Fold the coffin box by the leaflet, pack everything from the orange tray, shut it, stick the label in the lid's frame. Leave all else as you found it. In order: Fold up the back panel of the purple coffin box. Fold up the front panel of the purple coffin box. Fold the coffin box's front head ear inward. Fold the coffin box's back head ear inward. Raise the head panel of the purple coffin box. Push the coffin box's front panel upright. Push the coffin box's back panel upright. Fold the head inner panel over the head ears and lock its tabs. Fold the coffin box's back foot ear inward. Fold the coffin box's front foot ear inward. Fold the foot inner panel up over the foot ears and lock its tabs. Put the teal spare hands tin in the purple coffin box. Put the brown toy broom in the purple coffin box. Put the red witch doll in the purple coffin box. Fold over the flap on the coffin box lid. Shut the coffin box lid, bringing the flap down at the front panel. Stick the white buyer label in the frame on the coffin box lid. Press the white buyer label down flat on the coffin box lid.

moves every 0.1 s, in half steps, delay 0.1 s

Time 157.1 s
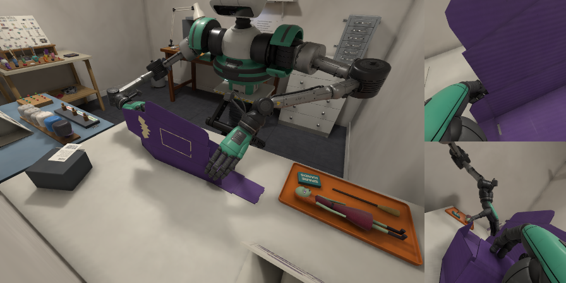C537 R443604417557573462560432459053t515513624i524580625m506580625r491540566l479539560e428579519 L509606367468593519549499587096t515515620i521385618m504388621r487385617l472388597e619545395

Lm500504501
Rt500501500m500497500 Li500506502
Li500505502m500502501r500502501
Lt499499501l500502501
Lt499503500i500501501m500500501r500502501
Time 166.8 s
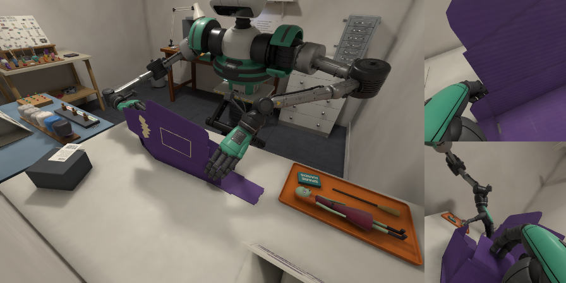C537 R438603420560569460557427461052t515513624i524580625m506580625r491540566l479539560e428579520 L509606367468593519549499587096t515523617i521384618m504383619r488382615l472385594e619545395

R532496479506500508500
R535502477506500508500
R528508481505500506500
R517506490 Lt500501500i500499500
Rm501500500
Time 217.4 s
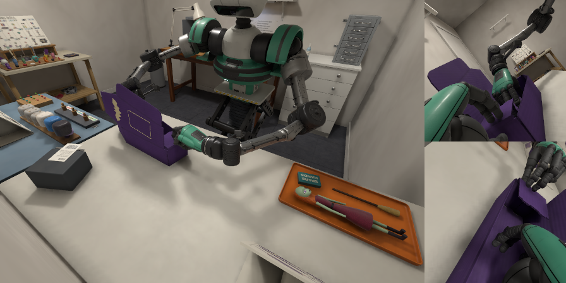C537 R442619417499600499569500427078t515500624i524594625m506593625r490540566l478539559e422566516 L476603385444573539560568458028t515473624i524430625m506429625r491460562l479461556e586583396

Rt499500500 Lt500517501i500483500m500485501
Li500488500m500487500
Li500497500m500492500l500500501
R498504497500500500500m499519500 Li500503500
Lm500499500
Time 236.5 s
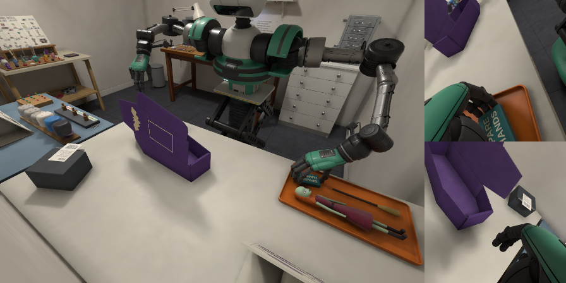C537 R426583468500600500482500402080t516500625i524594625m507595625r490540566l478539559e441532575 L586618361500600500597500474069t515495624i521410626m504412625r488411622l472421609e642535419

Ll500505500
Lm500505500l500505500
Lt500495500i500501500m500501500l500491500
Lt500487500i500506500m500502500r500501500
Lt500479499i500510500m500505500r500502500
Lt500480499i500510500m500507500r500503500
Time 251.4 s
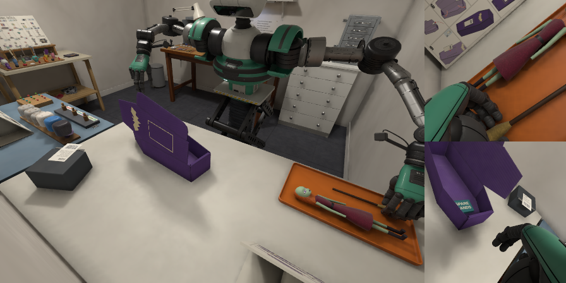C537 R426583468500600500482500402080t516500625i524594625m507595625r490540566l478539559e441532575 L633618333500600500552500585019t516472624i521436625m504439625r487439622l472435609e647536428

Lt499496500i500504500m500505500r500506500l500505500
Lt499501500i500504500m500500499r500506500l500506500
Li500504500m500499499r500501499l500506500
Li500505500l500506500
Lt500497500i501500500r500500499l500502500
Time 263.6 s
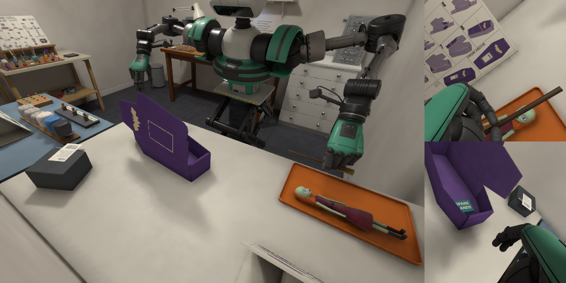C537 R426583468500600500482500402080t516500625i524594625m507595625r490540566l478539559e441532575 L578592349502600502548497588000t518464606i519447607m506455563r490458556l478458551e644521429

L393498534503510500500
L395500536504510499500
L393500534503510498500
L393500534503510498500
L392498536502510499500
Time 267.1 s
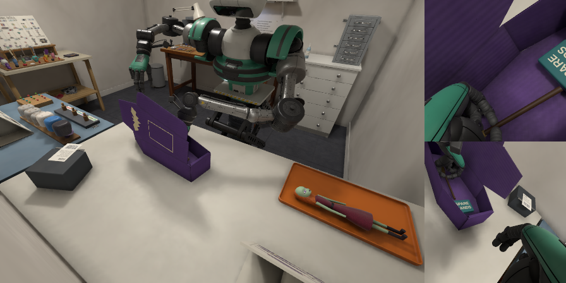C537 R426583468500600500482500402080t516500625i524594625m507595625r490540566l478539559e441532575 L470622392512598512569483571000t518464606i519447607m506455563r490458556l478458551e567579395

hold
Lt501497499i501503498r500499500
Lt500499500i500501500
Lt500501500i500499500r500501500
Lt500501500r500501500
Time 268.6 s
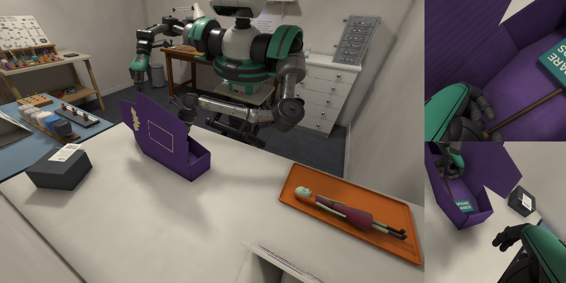C537 R426583468500600500482500402080t516500625i524594625m507595625r490540566l478539559e441532575 L470622392512598512569483571008t518470606i518437607m507457573r490460563l479461558e567579395

Lm500500501r500500502
Lr500500502
L500486500r500500502e501490494
L500464500e498482491
L500436500e493474488
L500412500e489470486
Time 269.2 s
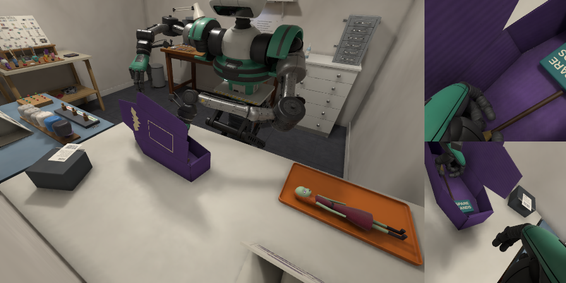C537 R426583468500600500482500402080t516500625i524594625m507595625r490540566l478539559e441532575 L470615392512599512569483571008t518470606i518437607m507457574r490460566l479461559e566576393

L509402508e492468486
L522404523e499470486
L541416529500500500500
L561432525498500501500
L573450498497498502500
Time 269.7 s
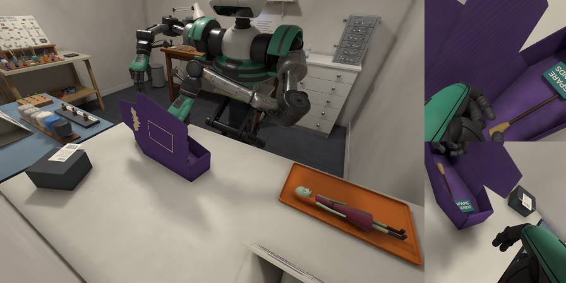C537 R426583468500600500482500402080t516500625i524594625m507595625r490540566l478539559e441532575 L479592397511599511569485571008t518470606i518437607m507457574r490460566l479461559e569569390

L582472466497498502500
L586486441497498502500
L586490431496498505500
L586490431495498506500e609476506
L584490432494500505500e608470512
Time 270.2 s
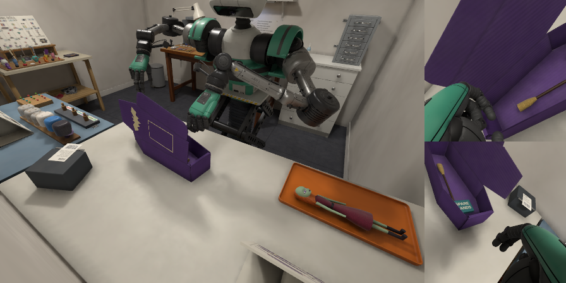C537 R426583468500600500482500402080t516500625i524594625m507595625r490540566l478539559e441532575 L500588382506600507568491573008t518470606i518437607m507457574r490460566l479461559e593566389

L584490432494500505500e604466520
L584492432495498504500e601464525
L585492434495498504500
L587494436495498504500
L588494437495496504500
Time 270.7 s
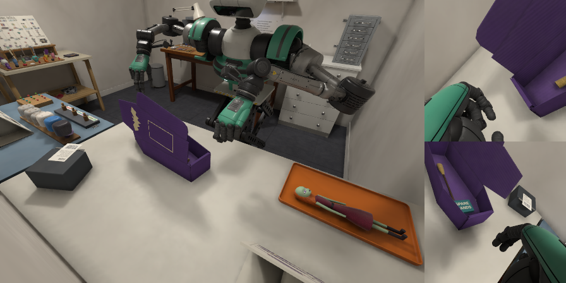C537 R426583468500600500482500402080t516500625i524594625m507595625r490540566l478539559e441532575 L519587367503600503568496573008t518470606i518437607m507457574r490460566l479461559e617556395

L590498440495496504500
L591500442497496502500
L594504445497496502500
L596506448500494503500
L597510453500494500500
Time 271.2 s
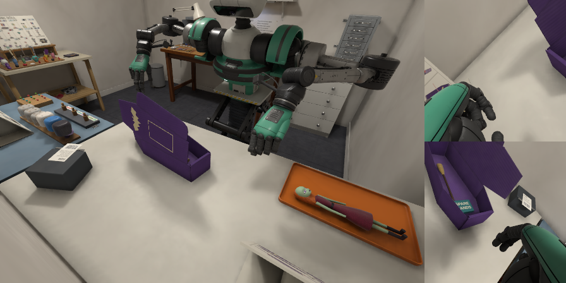C537 R426583468500600500482500402080t516500625i524594625m507595625r490540566l478539559e441532575 L542587352500600500565500576008t518470606i518437607m507457574r490460566l479461559e635539408

L597510453500494500500
L597512456500494500500
L598512454500494500500
L598512454500494500500e515476531
L598512454500494500500
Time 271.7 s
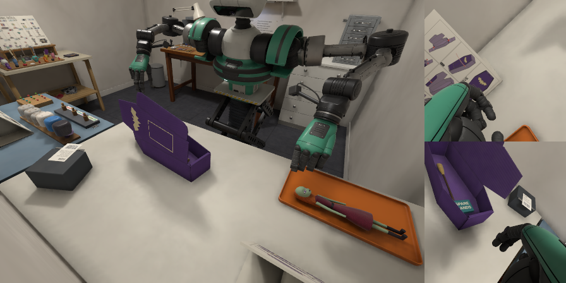C537 R426583468500600500482500402080t516500625i524594625m507595625r490540566l478539559e441532575 L567590341500600500561500579008t518470606i518437607m507457574r490460566l479461559e641527419

L597512456500492500500
L597514456
L595512454502494499500
L597510453500494500500
L598512454499492498500
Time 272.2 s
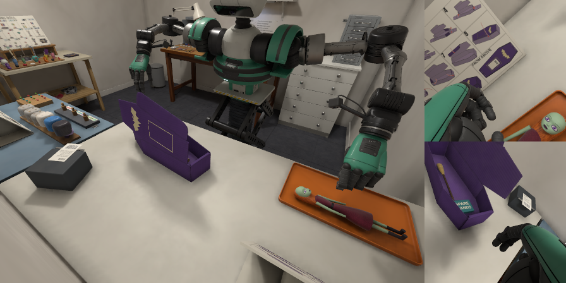C537 R426583468500600500482500402080t516500625i524594625m507595625r490540566l478539559e441532575 L591593330499600501556500583008t518470606i518437607m507457574r490460566l479461559e643526422

L578508464
L540504483
L509500496
hold
hold
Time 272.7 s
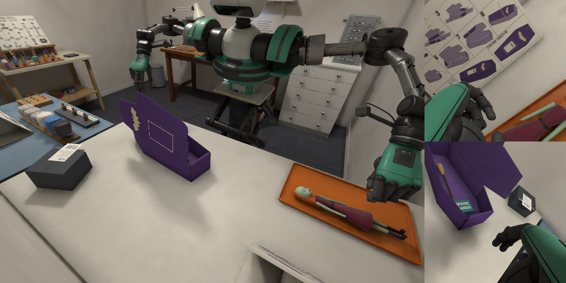C537 R426583468500600500482500402080t516500625i524594625m507595625r490540566l478539559e441532575 L601594325500600500555500584008t518470606i518437607m507457574r490460566l479461559e643527421

hold
Lt500503504i499496505m499500504r500500501
Lt500514514i499483515m499498519r499501514l501502505
Lt501526518i501467517m498478542r498489539l501500526
Lt499535513i503467511m498445546r495456553l497476546
Lt499529504i504476502m499446530r498435540l492441540
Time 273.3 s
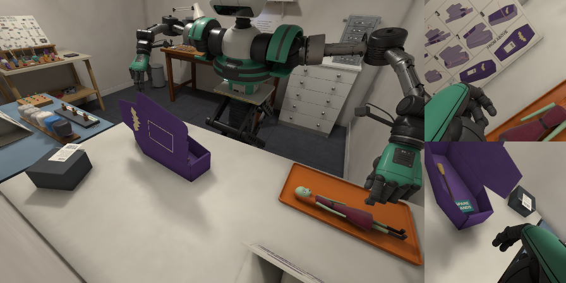C537 R426583468500600500482500402080t516500625i524594625m507595625r490540566l478539559e441532575 L601594325500600500555500584044t518489623i517412625m505448606r489458593l480464575e643527421

Lt497517499i503490499m500462509r499451518l492439519
Lt498507498i502496499m500481500r501473501l496457496
Lr501489498l500487495
L500506500t499497501i500502501m500503500r500499499l500498499
L497536500500498500500t499493501i500505501m500504499
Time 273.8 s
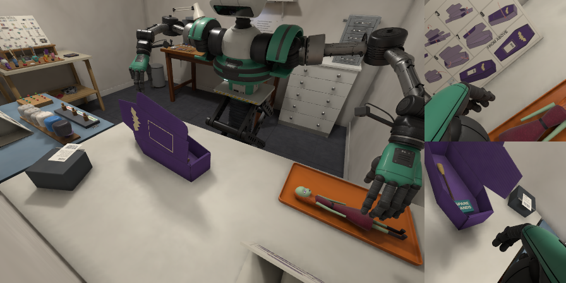C537 R426583468500600500482500402080t516500625i524594625m507595625r490540566l478539559e441532575 L601594325500600500555500584096t515512623i521395624m504394626r488396622l472400605e643527421

L496570501501496502500r500504500
L496590501t500495501r500503500
L498588501t500485502i500507501m500504500
L500566500t500496501i500502501m500502501
L501544502t500489501i500505501m500504501
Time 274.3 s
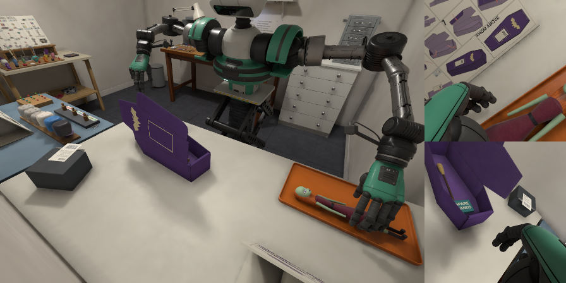C537 R426583468500600500482500402080t516500625i524594625m507595625r490540566l478539559e441532575 L601612325499600500553500585081t515499626i521403626m504401625r487401622l472401605e641532417

Lt500508498i500498499m500500501
L500506500m500500499
Li500497499m500499500
hold
Lm500499500
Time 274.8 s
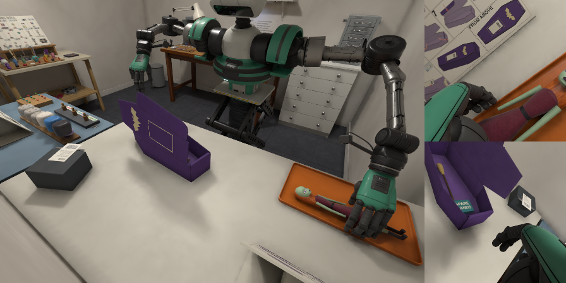C537 R426583468500600500482500402080t516500625i524594625m507595625r490540566l478539559e441532575 L601615325499600500553500585087t515504624i521402625m504402625r487401622l472401605e640533416

Lt500493500i500505500m500505500r500504500l500502501
Li500505500
Lm500505500r500504500
Lt500494500i500504500m500499500r500504500l501503501
L501500502t500494500i500505500m500499500r500504500
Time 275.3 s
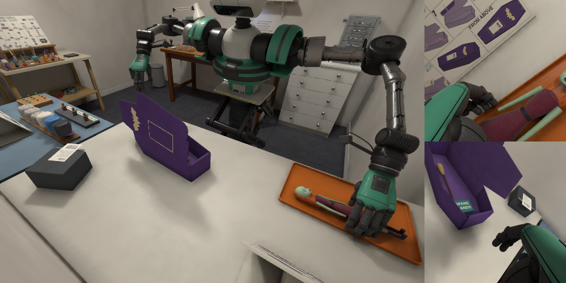C537 R426583468500600500482500402080t516500625i524594625m507595625r490540566l478539559e441532575 L601615325499600500553500585076t515497624i521407625m504405625r488406622l472403606e640533416

Lt500494500r500504500l500502501
Lt500495500i500499500r500504500l500503502
Lt500495500i500499500r500504500l500509502
Lt500495500r500504500l500502501
Lt500496500r500505500l500504501
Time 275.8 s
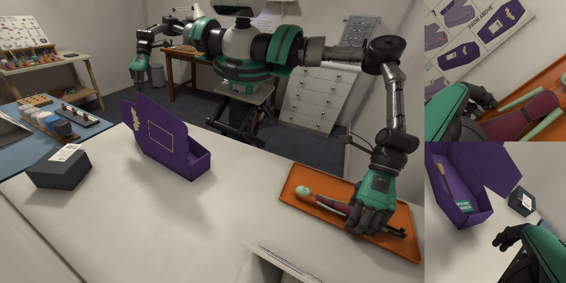C537 R426583468500600500482500402080t516500625i524594625m507595625r490540566l478539559e441532575 L601615325499600500553500585067t515488624i521408625m504404625r488413622l472410609e641533416

Lt500496500r500505500l500506500
Lr500505500l500507501
Lt500497500r500505500l500505500
Lt500497500r500505500l500505500
Lr500505500l500504500
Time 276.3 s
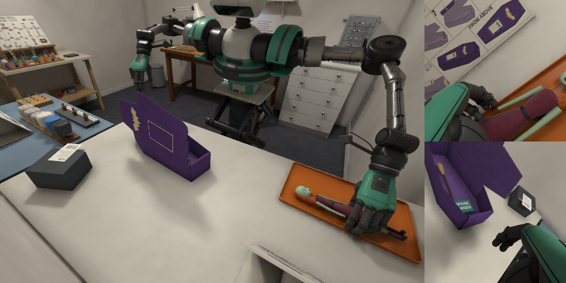C537 R426583468500600500482500402080t516500625i524594625m507595625r490540566l478539559e441532575 L601615325500600500553500585063t515484624i521408625m504404625r488420622l472419609e641533416

Lt500497500r500505500l500504500
Li500503500m500502500r500491500l500491500
Lt501487498i500508500m500505500l500489499
Lt502478495i500513500m500507500
Lt502479495i500513500m500506500
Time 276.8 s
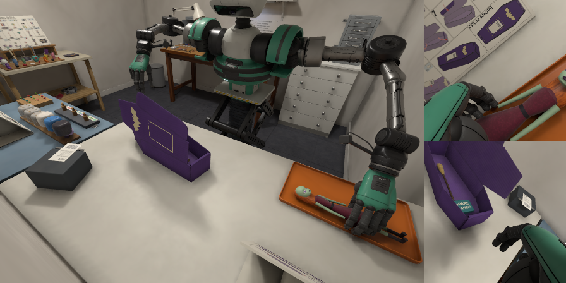C537 R426583468500600500482500402080t516500625i524594625m507595625r490540566l478539559e441532575 L601615325499600500553500585043t516471622i521416625m504409625r487410622l472411609e640533416

Lt501482495i500514499m500509499r500505500l500500501
Lt500487497i500513499m500509499r500508500l500506501
Lt500486497i500515499r501509500l500507501
Lt500484496l500507500
Lt499480494m500505500r501507499l501500500
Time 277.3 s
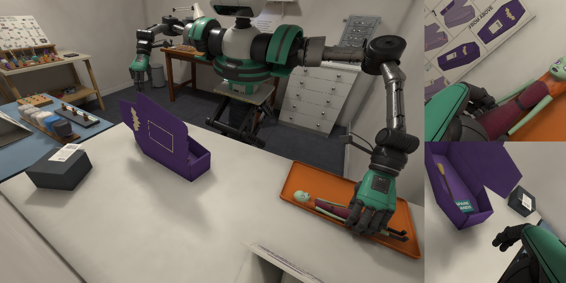C537 R426583468500600500482500402080t516500625i524594625m507595625r490540566l478539559e441532575 L601615325499600500553500585039t517472623i521420625m504416625r488414622l472416609e640533416

Lt499478493m500505500r500507499
Ll501500500
L500498500
L500484500
L500464500
L499434498
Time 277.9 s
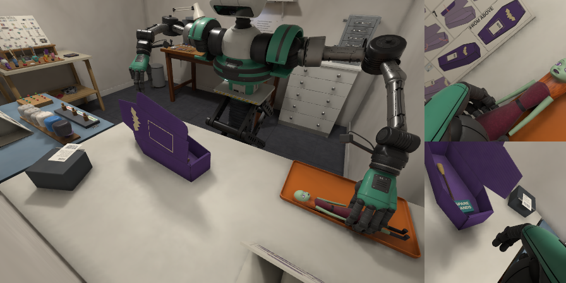C537 R426583468500600500482500402080t516500625i524594625m507595625r490540566l478539559e441532575 L601611325500600500553500585039t516472623i521420626m504416625r487414622l473415609e641532417

L499420498
L500438500
hold
hold
Lt498479493i500512498r501507500l499502500
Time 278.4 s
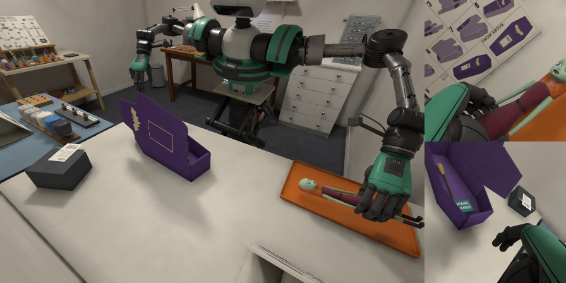C537 R426583468500600500482500402080t516500625i524594625m507595625r490540566l478539559e441532575 L601601325500600500553500585039t516472623i521420626m504416625r487414622l473415609e642529420

hold
hold
L480470513
L458446524500502500500l500503500
L434442539
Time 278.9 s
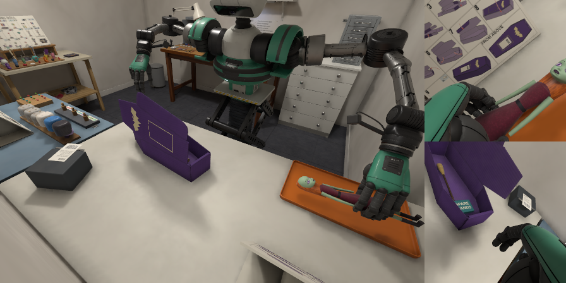C537 R426583468500600500482500402080t516500625i524594625m507595625r490540566l478539559e441532575 L595595328500600500554500584039t516472624i521420625m504416625r487414622l473416609e642527421

L420462550500504500500
L411474554500504500500
L411478554500504500500t497478493l501503501
L411480554500504500500
L411482554501504502500
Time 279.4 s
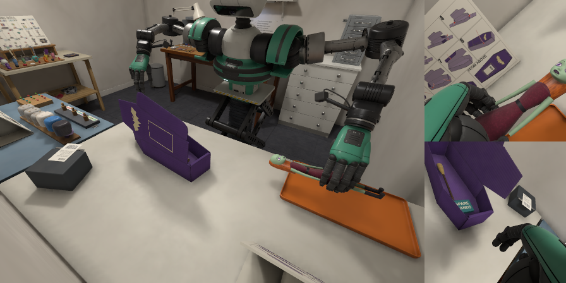C537 R426583468500600500482500402080t516500625i524594625m507595625r490540566l478539559e441532575 L576589340500600500556500583039t516472624i521421625m504416625r488415622l473416609e642522423

L408484554501504502500i500511499l500502500e494518482
L408488554501504502500
L405492553501504502500
L407494552500504500500
L407498552500504500500
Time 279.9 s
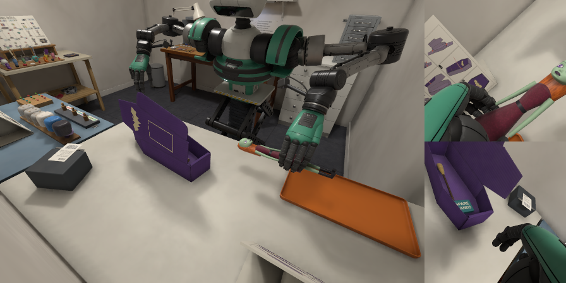C537 R426583468500600500482500402080t516500625i524594625m507595625r490540566l478539559e441532575 L550587354500600500559500581039t515473624i521421625m504417625r488415622l473416609e640529416

L408498554501506502500
L405500553
L407498552500504500500
L407498552498504501500
L407498552498506501500e419588448
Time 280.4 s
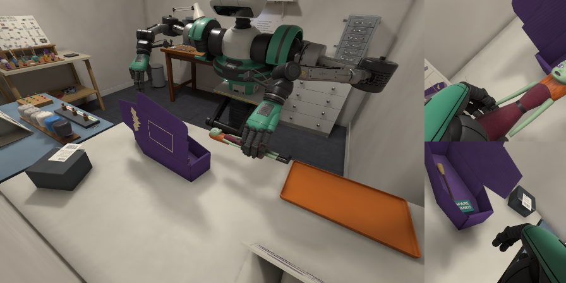C537 R426583468500600500482500402080t516500625i524594625m507595625r490540566l478539559e441532575 L527587367500600500562500578039t515473624i521421625m504417625r488415622l473416609e628550402

L405500553e406576450
L404498552500504500500
L405498550500504500500
L404500549
L403500547501504502500
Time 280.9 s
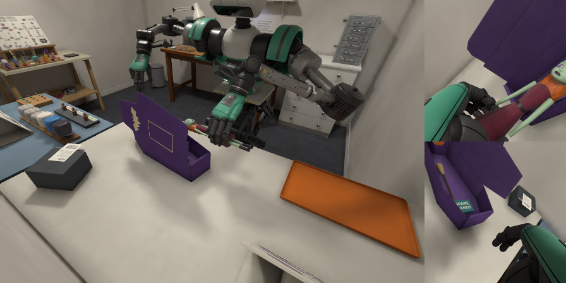C537 R426583468500600500482500402080t516500625i524594625m507595625r490540566l478539559e441532575 L503587380500600500564500577039t515473624i521421625m504417625r488415622l473416609e602566391

L402500546
L402498543
L402498543498502501500
L401500541498504501500e395500503
L401500541e399496508
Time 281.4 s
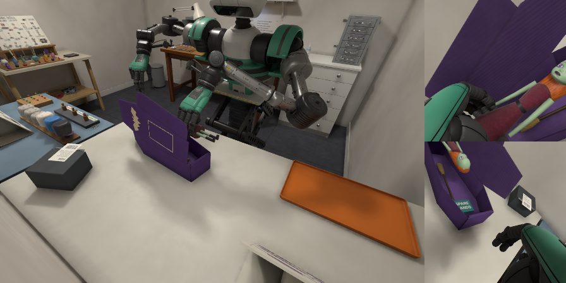C537 R426583468500600500482500402080t516500625i524594625m507595625r490540566l478539559e441532575 L478587390500600500566500575039t515473624i521421625m504417625r488415622l473416609e574571390

L401498541e401492514
L408500541501502502500
L440498527
hold
hold
